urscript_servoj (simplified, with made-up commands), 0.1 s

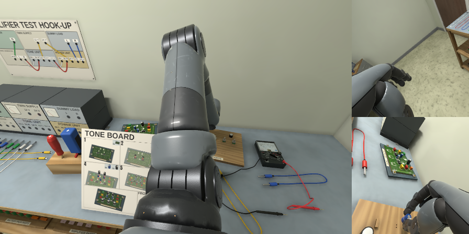R joints -20 127 -88 107 96 51 36, 79 -712 64, 4 -1 -100, 83 -55 4, 0, tips 16 36 123, 24 58 125, 6 44 65, -13 41 58. L joints 55 74 -22 121 72 -96 51, 556 241 384, 0 0 -100, -100 0 0, 96, tips 17 13 122, 29 -106 123, 6 -107 125, -18 -107 121. Torso joints 687. Base. Head -83 35. Camera 61 -88 609, 10 -81 -58, -99 -12 0
right: servoj([-0.3566, 2.2142, -1.5384, 1.8757, 1.6741, 0.8905, 0.6229])
right: rq_move(255)
right: set_thumb([0.016, 0.036, 0.123])
right: set_index([0.024, 0.058, 0.125])
right: set_middle([0.006, 0.044, 0.065])
right: set_ring([-0.013, 0.041, 0.058])
left: servoj([0.9607, 1.2912, -0.3793, 2.1168, 1.2584, -1.6688, 0.8950])
left: rq_move(0)
left: set_thumb([0.017, 0.013, 0.122])
left: set_index([0.029, -0.106, 0.123])
left: set_middle([0.006, -0.107, 0.125])
left: set_ring([-0.018, -0.107, 0.121])
set_torso([0.687])
set_base([0.000, 0.000, 0.0000])
set_head([-1.4495, 0.6188])

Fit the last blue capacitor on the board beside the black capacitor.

right: servoj([-0.3394, 2.2668, -1.4849, 1.8621, 1.6142, 0.8309, 0.6932])
right: set_thumb([0.018, 0.047, 0.120])
right: set_index([0.024, 0.049, 0.121])
right: set_middle([0.006, 0.045, 0.064])
right: set_ring([-0.013, 0.041, 0.057])
left: servoj([0.9646, 1.2880, -0.3833, 2.1148, 1.2566, -1.6701, 0.8956])
set_head([-1.4474, 0.6190])
